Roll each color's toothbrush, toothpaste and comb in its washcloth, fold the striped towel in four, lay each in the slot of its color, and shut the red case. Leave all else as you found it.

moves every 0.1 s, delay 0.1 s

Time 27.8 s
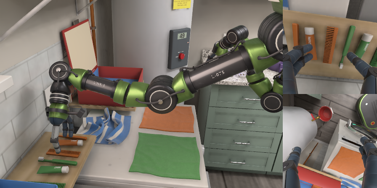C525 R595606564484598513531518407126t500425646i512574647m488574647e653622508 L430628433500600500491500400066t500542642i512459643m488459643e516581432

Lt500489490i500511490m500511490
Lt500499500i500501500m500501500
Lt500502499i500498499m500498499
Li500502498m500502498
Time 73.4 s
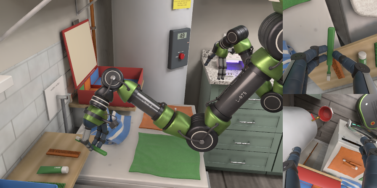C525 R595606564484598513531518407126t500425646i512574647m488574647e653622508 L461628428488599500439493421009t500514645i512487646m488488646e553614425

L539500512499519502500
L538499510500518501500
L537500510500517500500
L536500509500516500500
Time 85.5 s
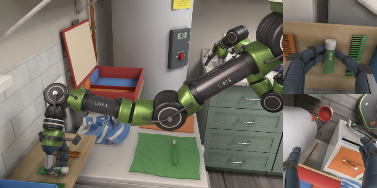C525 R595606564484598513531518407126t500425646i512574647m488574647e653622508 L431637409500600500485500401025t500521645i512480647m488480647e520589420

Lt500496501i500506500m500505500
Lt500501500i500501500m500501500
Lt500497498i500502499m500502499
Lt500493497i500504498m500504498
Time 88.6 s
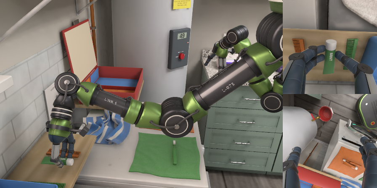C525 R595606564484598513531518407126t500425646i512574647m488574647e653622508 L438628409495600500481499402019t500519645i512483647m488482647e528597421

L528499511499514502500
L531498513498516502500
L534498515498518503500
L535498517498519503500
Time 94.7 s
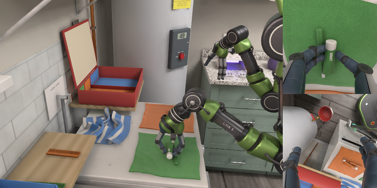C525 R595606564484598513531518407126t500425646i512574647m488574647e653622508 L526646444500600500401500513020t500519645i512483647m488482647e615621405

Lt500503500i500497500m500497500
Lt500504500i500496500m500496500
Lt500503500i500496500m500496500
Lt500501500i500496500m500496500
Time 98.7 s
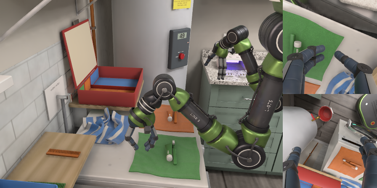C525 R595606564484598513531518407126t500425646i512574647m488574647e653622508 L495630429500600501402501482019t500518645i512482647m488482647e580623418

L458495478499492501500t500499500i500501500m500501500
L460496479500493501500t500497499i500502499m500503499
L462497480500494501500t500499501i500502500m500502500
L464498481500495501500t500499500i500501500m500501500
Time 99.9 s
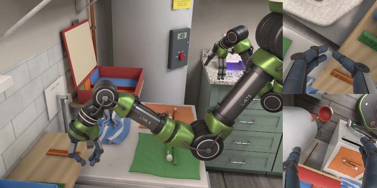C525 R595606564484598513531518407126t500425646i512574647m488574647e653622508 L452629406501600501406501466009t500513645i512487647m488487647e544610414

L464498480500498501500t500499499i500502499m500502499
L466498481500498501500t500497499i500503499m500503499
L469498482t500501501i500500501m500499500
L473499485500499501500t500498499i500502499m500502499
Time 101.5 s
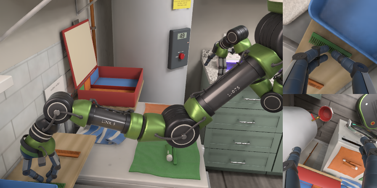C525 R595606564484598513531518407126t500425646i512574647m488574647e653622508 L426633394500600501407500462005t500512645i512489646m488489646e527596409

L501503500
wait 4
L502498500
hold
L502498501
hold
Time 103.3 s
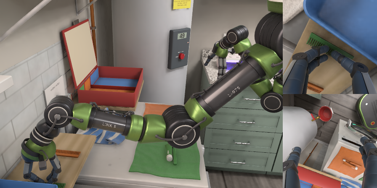C525 R595606564484598513531518407126t500425646i512574647m488574647e653622508 L426636394500600501407500462005t500512645i512489646m488489646e527596409

L501501500
L501502500
L501499500
hold
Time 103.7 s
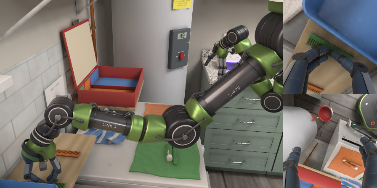C525 R595606564484598513531518407126t500425646i512574647m488574647e653622508 L426636394500600500407500462005t500511645i512489646m488489646e527596409

hold
Lt500501501
hold
Lt500502501
hold
L502499503
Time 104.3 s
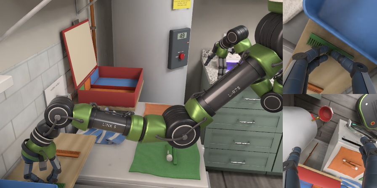C525 R595606564484598513531518407126t500425646i512574647m488574647e653622508 L426636394500600500407500462005t500512646i512489646m488489646e527596409

L502500506
L503500509
L503500511
L503500511
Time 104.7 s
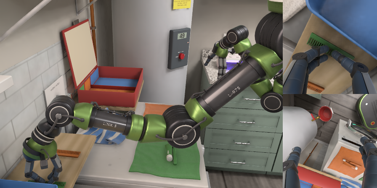C525 R595606564484598513531518407126t500425646i512574647m488574647e653622508 L427636396499600500407500462006t500512646i512489646m488489646e528597410

L503500511
L503500510
L503500511
L503500511
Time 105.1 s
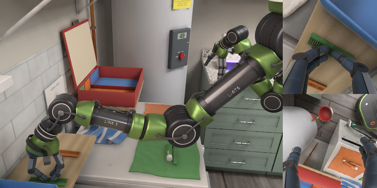C525 R595606564484598513531518407126t500425646i512574647m488574647e653622508 L427636400499600500407500462006t500512646i512489646m488489646e528598412

L503500511
L503500511
L503500511
L503500511t500500499
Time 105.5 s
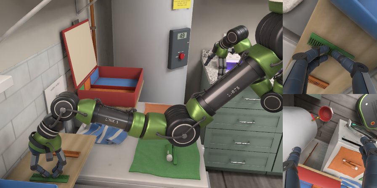C525 R595606564484598513531518407126t500425646i512574647m488574647e653622508 L428636404499600500407500462006t500512646i512489646m488489646e529598413

L503500510t500499500
L502500508
hold
Lt500501500
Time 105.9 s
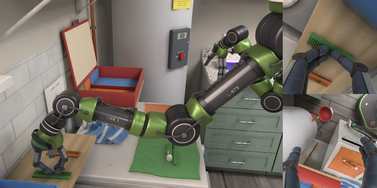C525 R595606564484598513531518407126t500425646i512574647m488574647e653622508 L428636407500600500407500462005t500511645i512489646m488489646e529598415

hold
hold
L502496500500497500500
L502493500500494500500t500501501
L501489501500491500500
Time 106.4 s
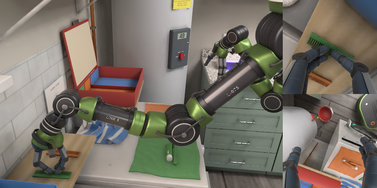C525 R595606564484598513531518407126t500425646i512574647m488574647e653622508 L428636407500600500408500460006t500512645i512489646m488489646e529598415

L501487501500489500500
L502487501500489500500
L502489501500490500500
L501492501
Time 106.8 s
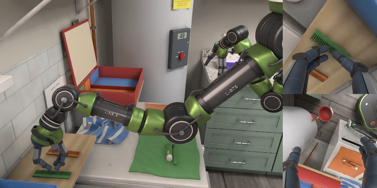C525 R595606564484598513531518407126t500425646i512574647m488574647e653622508 L428632407500600500414500448006t500513646i512489646m488489646e527597416

hold
hold
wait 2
Lt500508502i500491503m500491503
Lt500527506i500475506m500473507
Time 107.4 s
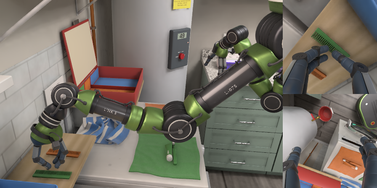C525 R595606564484598513531518407126t500425646i512574647m488574647e653622508 L428631407500600500416500446007t500513646i512489646m488489647e527596416

Lt500543505i500450503m500451503
Lt500546499i500451499m500452499
Lt500535494i500472497m500469496
Lt500522494i500480495m500480495
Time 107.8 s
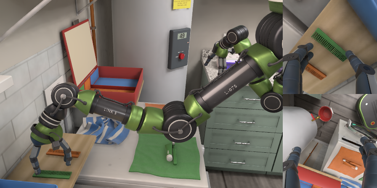C525 R595606564484598513531518407126t500425646i512574647m488574647e653622508 L428631407500600500416500447102t500559651i512440651m488440651e527596416

Li500489496m500490496
hold
L502499500500499500500t500497499i500501498m500502498
L502499499500495500500i500504500
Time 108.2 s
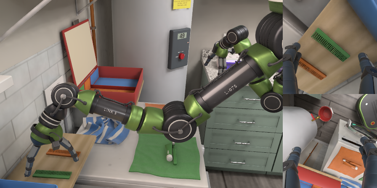C525 R595606564484598513531518407126t500425646i512574647m488574647e653622508 L428631407500600500416500446126t500574646i512427647m488427647e527596416

L502499499500490500500t500492500i500505500m500504500
L501498499500487500500t500496500i500505500m500505500
L501498500499486500500t500492500i500508500m500509500
L501498500499486500500t500499500i500501500m500501500
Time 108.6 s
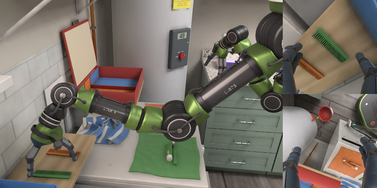C525 R595606564484598513531518407126t500425646i512574647m488574647e653622508 L428631407500600501422500437116t500567646i512434647m488434647e526595417

L501499500500486500500t500495501i500503501m500503501
L501499500500486500500t500495500i500506500m500506500
L501499499500487500500t500490500i500511500m500511500
L501499500499488500500t500491499i500510499m500510499
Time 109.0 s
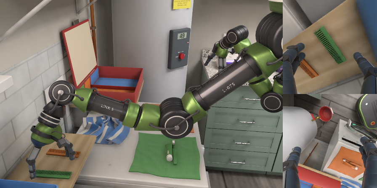C525 R595606564484598513531518407126t500425646i512574647m488574647e653622508 L428631407500600500434500425102t500560646i512441647m488441647e524593418

L501499500500488500500t500490499i500510499m500511499
L501499500500488500500t500490500i500510500m500510500
L501499499500488500500t500497500i500503500m500503500
L501499499499489500500t500498500i500503500m500503500
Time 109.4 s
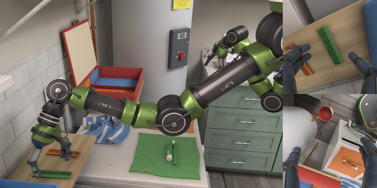C525 R595606564484598513531518407126t500425646i512574647m488574647e653622508 L428631407500600500446500416078t500548646i512453647m488453646e522591419

L501499499500490500500t500496497i500505497m500505496
L501499499500490500500t500490491m500505497
L502499500500490500500t500493493i500506493m500506493
L502499500500490500500t500495493i500505493m500505493
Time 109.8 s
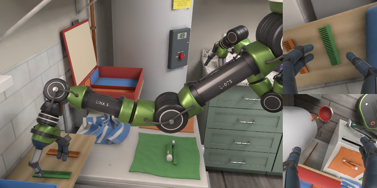C525 R595606564484598513531518407126t500425646i512574647m488574647e653622508 L428632406500600500457500410065t500541640i512458644m488458643e520589419

L501499500500491500500t500496493i500505493m500505493
L501499499500492500500t500495493i500504493m500505493
L501500500500492500500t500495494i500504493m500505493
L501500500500493500500i500504495
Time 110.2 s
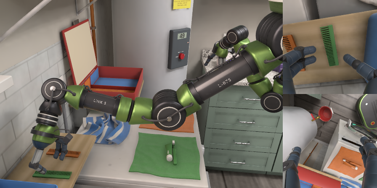C525 R595606564484598513531518407126t500425646i512574647m488574647e653622508 L428632406500600500467500406052t500535632i512465635m488466634e519587419

L502500500500493500500t500498499i500501500m500501500
L502499500500493501500t500498500i500503499m500502500
L501499500500494501500t500498499i500502499m500502499
L501500500500494500500t500499500m500502499
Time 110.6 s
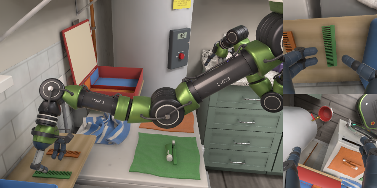C525 R595606564484598513531518407126t500425646i512574647m488574647e653622508 L428632406500600500476500403046t500532630i512469632m488469632e518586419

L501501500500495500500t500497499
L501502499500495500500t500499500i500501500m500501500
L502504500500495500500
L502504500500495500500i500502500m500501500
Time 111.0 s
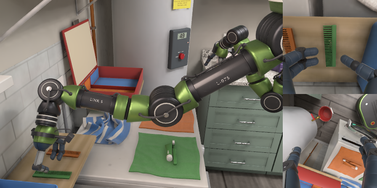C525 R595606564484598513531518407126t500425646i512574647m488574647e653622508 L427633406500600500482500402042t500530629i512470631m488471631e517584420

L501505500500495500500i500501500
L501506500500496500500i500501500m500501500
L501506500500496500500
L502507500500496500500
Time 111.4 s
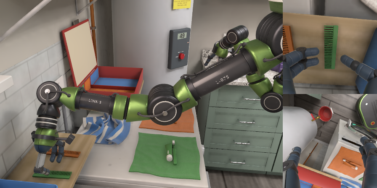C525 R595606564484598513531518407126t500425646i512574647m488574647e653622508 L427636406500600500487500401041t500530629i512471631m488471631e516583420

L501507500
L501508499500497500500
L501507499
hold
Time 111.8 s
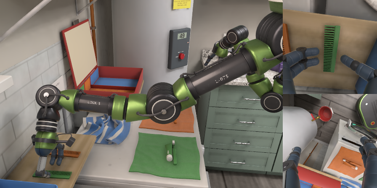C525 R595606564484598513531518407126t500425646i512574647m488574647e653622508 L427639406501600500491500400041t500530629i512471631m488472631e515581420

L502501500
hold
hold
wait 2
L502500500
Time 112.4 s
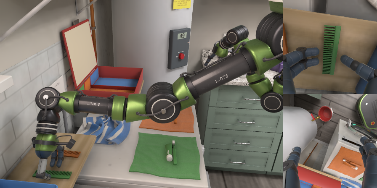C525 R595606564484598513531518407126t500425646i512574647m488574647e653622508 L427640406501600500492500400041t500530629i512471631m488472631e515582420

L502501500
L502502500
L501501500
L501501500
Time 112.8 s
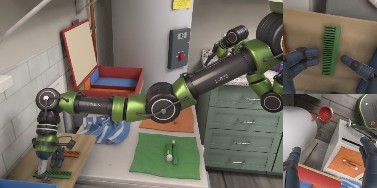C525 R595606564484598513531518407126t500425646i512574647m488574647e653622508 L427641406501600500492500400041t500530629i512471631m488472631e515582420

L501501500
L502501500
L502501500
L502501500
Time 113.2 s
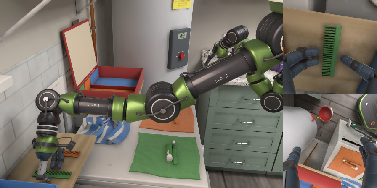C525 R595606564484598513531518407126t500425646i512574647m488574647e653622508 L427641406501600500492500400041t500530629i512471631m488472631e515581420

L501502500
L501502500
L501502500
L502499500
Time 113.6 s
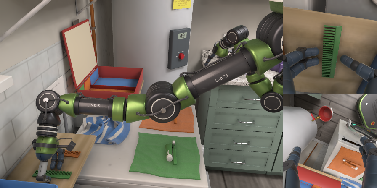C525 R595606564484598513531518407126t500425646i512574647m488574647e653622508 L427642406500600500492500400041t500529629i512471631m488472631e515581420

Lt500500501
hold
hold
hold
hold
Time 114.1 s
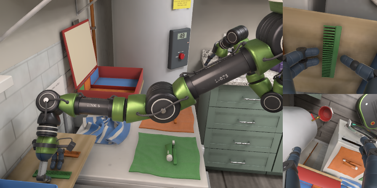C525 R595606564484598513531518407126t500425646i512574647m488574647e653622508 L427642406500600500492500400041t500529630i512471631m488472631e515581420

Lt500495500i500505500m500505500
hold
Lt500495500i500505500m500505500
L501499501t500495500i500505500m500505500
Lt500495500i500505500m500505500
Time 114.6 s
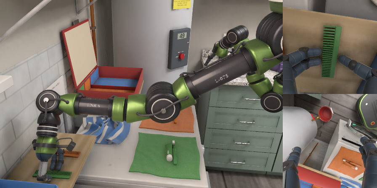C525 R595606564484598513531518407126t500425646i512574647m488574647e653622508 L427642406501600500492500400031t500524629i512476631m488477631e515581420

Lt500495500i500505500m500505500
Lt500499500i500501500m500501500
L502499500t500498499i500501499m500501499
Lt500497498i500502499m500502499
Lt500496498i500503499m500503499
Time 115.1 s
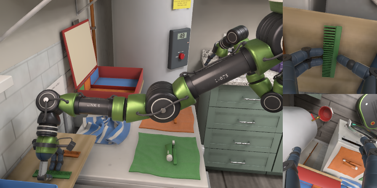C525 R595606564484598513531518407126t500425646i512574647m488574647e653622508 L427642406501600500492500400026t500522630i512479631m488479631e515581420

Li500503499m500503499
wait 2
L502496500
L502493500
L501490500
